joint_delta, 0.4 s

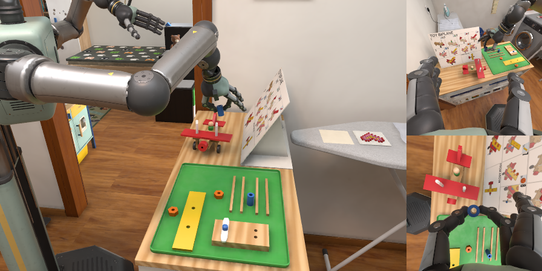R joints 84 37 -69 90 -79 -6 156, 653 -119 223, 32 35 -88, 93 -32 21, 14, tips 0 -18 144, 23 78 145, 0 14 146, -23 81 144. L joints 61 76 -14 141 -67 10 -155, 468 184 447, 63 -61 -48, -72 -69 -6, 126, tips 0 76 145, 23 -74 147, 0 -74 147, -23 -74 147. Torso joints 782. Base. Camera 290 -1081 659, 26 84 -47, 95 -30 -1

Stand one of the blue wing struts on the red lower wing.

R580404310244568806250486t500515494i500500500m500478489r500500500 L506498501500496502503500 T498 B500500500
